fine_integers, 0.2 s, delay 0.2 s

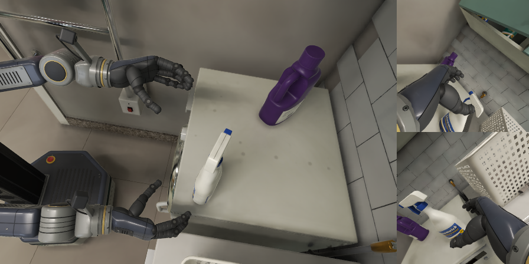R 626 -259 129, 73 63 -27, 66 -76 0, 90, tips 15 -6 124, 21 99 125, 4 100 125, -13 100 122, -28 99 105. L 629 -87 319, 72 -68 -16, -69 -71 -11, 80, tips 15 1 124, 21 -94 126, 4 -94 125, -13 -94 122, -28 -96 107. Camera 635 -407 697, 10 51 -85, 100 -5 9
62552,-25944,12866,-20704,-7748,-15779,9023,1512,-598,12441,2101,9896,12540,380,9954,12543,-1285,10027,12183,-2786,9905,10513,62925,-8671,31864,19294,-8868,17110,7970,1529,57,12421,2141,-9398,12566,389,-9428,12518,-1254,-9442,12194,-2809,-9576,10674

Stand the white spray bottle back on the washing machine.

60911,-26465,13628,-20807,-7511,-15961,9070,1524,-638,12470,2096,9892,12540,383,9960,12541,-1278,10039,12164,-2790,9960,10576,62954,-8668,31865,19276,-8845,17131,8007,1550,117,12425,2147,-9403,12563,391,-9408,12518,-1249,-9462,12192,-2797,-9579,10686
